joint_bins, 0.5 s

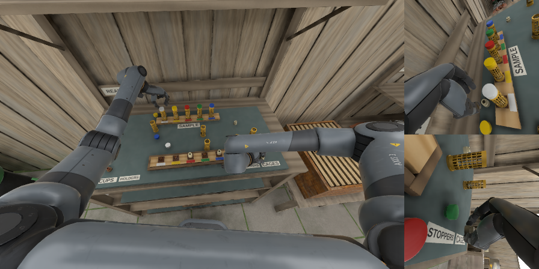R joints 63 53 -92 116 -158 115 -98, 430 -258 54, -7 -74 -67, 95 -25 17, 5, tips 18 32 123, 25 62 125, 6 44 69, -13 42 61. L joints 48 28 -8 56 57 -76 -46, 718 269 102, -1 -1 -100, -64 77 0, 30, tips 17 -24 123, 26 -70 124, 6 -70 125, -13 -40 67. Torso joints 735. Base. Head 3 53. Camera 124 4 621, 60 3 -80, 5 -100 0

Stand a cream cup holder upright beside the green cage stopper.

135 119 112 117 134 120 141 0 128 128 128 128 128 128 128 128 128 128 128 128 128 128 128 129 128 128 128 79 128 128 128 128 128 128 128 128 128 128 128 128 128 128 128 128 128 128
